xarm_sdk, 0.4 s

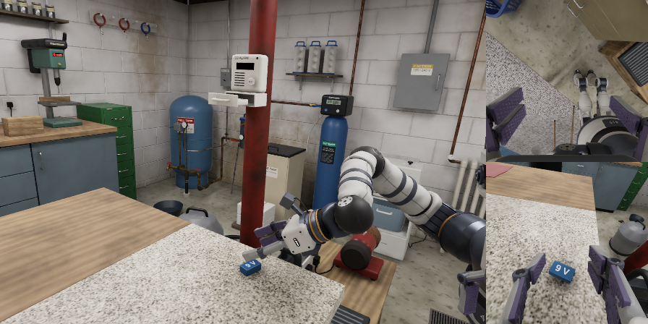R 598 -142 67, 63 -54 -56, -60 -80 9, 66. L 365 220 125, -12 0 -99, 0 -100 0, 120. Camera 756 445 432, -19 -94 -27, -98 18 4
right.set_servo_cartesian([597.9, -142.0, 67.2, 170.5, -55.6, -29.1])
right.set_gripper_position(467)
left.set_servo_cartesian([364.8, 220.4, 124.7, 179.8, 7.0, 0.1])
left.set_gripper_position(850)

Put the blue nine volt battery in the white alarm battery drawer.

right.set_servo_cartesian([591.4, -151.1, 68.2, 179.4, -50.1, -7.8])
right.set_gripper_position(353)
left.set_servo_cartesian([364.9, 220.3, 124.7, 179.9, 7.0, 0.1])
